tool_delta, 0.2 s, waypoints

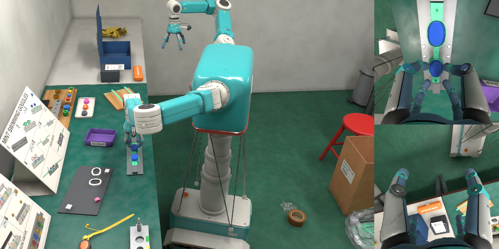R -46 788 2021, 1 100 0, -82 1 -58, 126, tips 0 -73 123, 72 0 123, 0 72 123, -72 0 123. L -200 988 1323, 0 100 0, -60 0 -80, 37, tips 0 25 123, 27 0 123, 0 -25 123, -26 0 123. Base. Camera 1043, 2 55 83, 100 -4 0

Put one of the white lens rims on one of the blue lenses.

R500500500 L499500483500500500501t500501500i500500500m500499500r500500500 B500500500
